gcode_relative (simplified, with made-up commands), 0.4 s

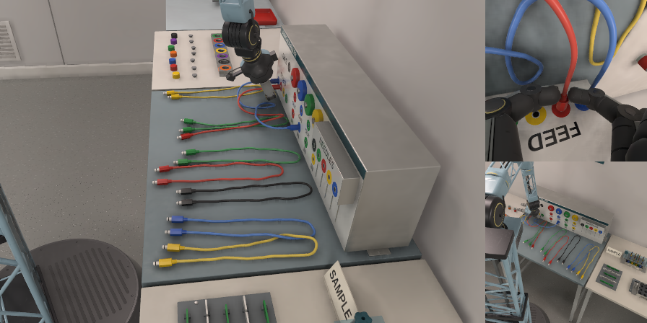R 810 -33 893, 53 16 -83, 27 90 34, 9, tips 0 -20 157, 30 124 157, 0 12 160, -30 121 160. Camera 34 -1026 1566, 44 65 -62, 84 -54 3

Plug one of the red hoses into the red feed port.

G91 G1 X4.9 Y-1.6 Z3.3 A0.0 B0.0 C0.0 S0.0
M100 (thumb) 0.0 3.8 -0.1
M100 (index) 0.0 -2.3 2.3
M100 (middle) 0.0 -3.2 -1.7
M100 (ring) 0.0 -1.4 1.4
